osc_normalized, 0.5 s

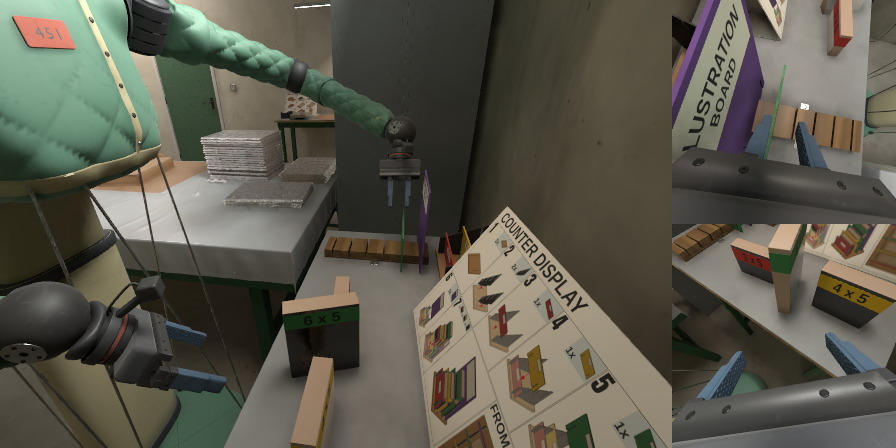R 416 -204 107, 54 45 -71, 72 -68 12, 110. L 693 339 159, 3 -54 -84, -100 -1 -3, 34. Base. Camera 696 -493 500, -20 88 -44, 98 20 -4

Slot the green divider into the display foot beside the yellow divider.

[-0.001, -0.002, 0.000, 0.000, 0.000, 0.000, -1.00, 0.000, -0.041, -0.086, 0.000, 0.000, 0.000, 0.38, 0.000, 0.000, 0.000]
